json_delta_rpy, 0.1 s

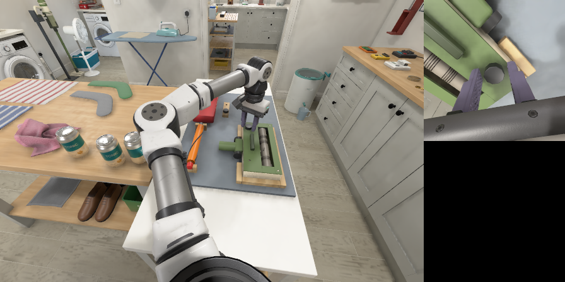R 825 -71 76, 0 0 -100, 52 86 0, 36. Base. Camera 252 10 514, 73 9 -68, 12 -99 0

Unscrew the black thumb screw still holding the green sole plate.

{"arm": {"position": {"x": 0.1, "y": 0.0, "z": 0.0}, "rotation": {"roll": 0.0, "pitch": 0.5, "yaw": 0.0}, "grip": 0.00}}
